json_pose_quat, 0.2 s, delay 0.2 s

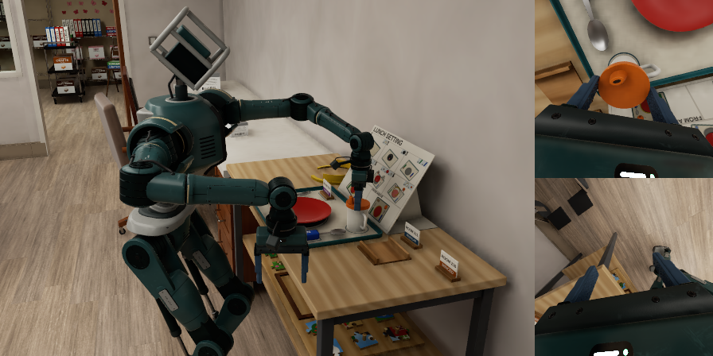R 444 -435 947, 0 0 -100, -97 -25 0, 92. L 574 149 902, 0 -1 -100, -2 100 -1, 78. Base. Camera 668 -1397 1562, -24 91 -35, 97 25 -1
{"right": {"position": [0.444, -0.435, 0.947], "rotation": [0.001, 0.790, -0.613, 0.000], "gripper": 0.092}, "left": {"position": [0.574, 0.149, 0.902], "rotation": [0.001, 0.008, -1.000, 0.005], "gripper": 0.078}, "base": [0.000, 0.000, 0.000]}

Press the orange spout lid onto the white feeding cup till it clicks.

{"left": {"position": [0.574, 0.148, 0.899], "gripper": 0.067}}
